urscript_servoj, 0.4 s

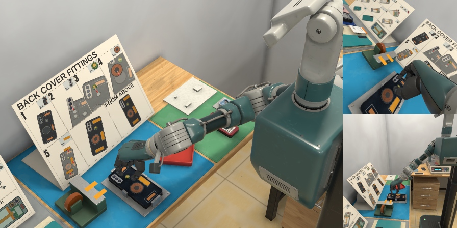R joints 43 11 -75 104 7 -73 60, 469 178 68, 14 14 -98, 90 40 18, 11, tips 15 28 124, 15 66 126, 6 43 74, -10 40 66, -21 39 59. Torso joints 735. Base. Camera -302 811 1294, 48 -52 -70, -74 -67 -1
servoj([0.7420, 0.2003, -1.3141, 1.8174, 0.1164, -1.2684, 1.0474])
rq_move(225)
set_thumb([0.015, 0.028, 0.124])
set_index([0.015, 0.066, 0.126])
set_middle([0.006, 0.043, 0.074])
set_ring([-0.010, 0.040, 0.066])
set_little([-0.021, 0.039, 0.059])
set_torso([0.735])
set_base([0.000, 0.000, 0.0000])

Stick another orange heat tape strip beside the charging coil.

servoj([0.7703, 0.2844, -1.3629, 1.7905, 0.1045, -0.9059, 0.9455])
set_thumb([0.015, 0.029, 0.125])
set_little([-0.021, 0.039, 0.060])
set_base([0.000, 0.000, 0.0005])
